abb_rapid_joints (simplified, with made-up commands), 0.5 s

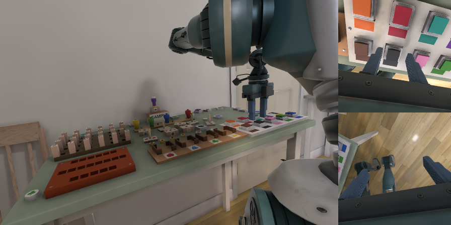R joints 106 63 -85 115 -75 104 -125, 384 -271 235, 0 0 -100, 0 -100 0, 110. L joints 102 37 -116 132 -96 70 -41, 305 121 47, 0 0 -100, 71 -71 0, 48. Torso joints 323. Base. Camera -361 210 211, 91 37 -20, 36 -93 -10
T_ROB_R: MoveAbsJ [106.2,63.0,-84.7,115.5,-74.5,104.4,-125.3], v10, fine, tool0;
T_ROB_R: g_MoveTo 110.0;
T_ROB_L: MoveAbsJ [101.8,37.1,-116.4,132.3,-96.1,69.5,-41.1], v10, fine, tool0;
T_ROB_L: g_MoveTo 47.7;
Set_torso [322.7];
Set_base [0.0,0.0,0.0];

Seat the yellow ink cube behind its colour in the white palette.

T_ROB_R: MoveAbsJ [106.3,63.0,-84.7,115.3,-74.4,104.5,-125.3], v10, fine, tool0;
T_ROB_L: MoveAbsJ [105.0,47.8,-117.4,119.5,-89.3,71.3,-77.7], v300, fine, tool0;
Set_torso [321.3];
Set_base [-0.1,-0.1,0.0];
